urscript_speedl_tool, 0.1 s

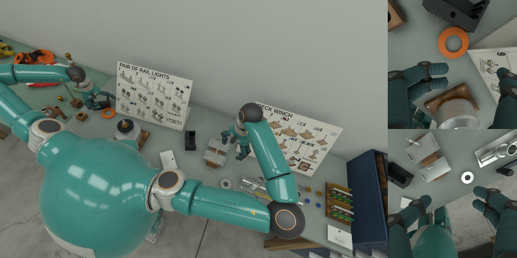R 219 693 377, 0 100 1, 68 0 -73, 65, tips 0 -42 145, 12 40 146, -12 40 146. L -432 844 694, 13 99 10, 77 -16 62, 75, tips 0 79 143, 12 -13 128, -12 -13 128. Base. Camera 954, 7 83 56, 100 -9 0

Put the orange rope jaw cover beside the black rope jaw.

speedl(in_tool([0.000, 0.000, 0.000, 0.00, 0.00, 0.00]), a=5) # right
rq_move(123) # right
set_thumb([0.000, 0.000, 0.000]) # right
set_index([0.000, 0.000, 0.000]) # right
set_middle([0.000, 0.000, 0.000]) # right
speedl(in_tool([0.028, -0.034, 0.178, -0.05, 0.09, -0.59]), a=5) # left
rq_move(104) # left
set_thumb([0.000, 0.000, 0.000]) # left
set_index([0.000, 0.000, 0.000]) # left
set_middle([0.000, 0.000, 0.000]) # left
set_base([0.000, 0.000, 0.00])
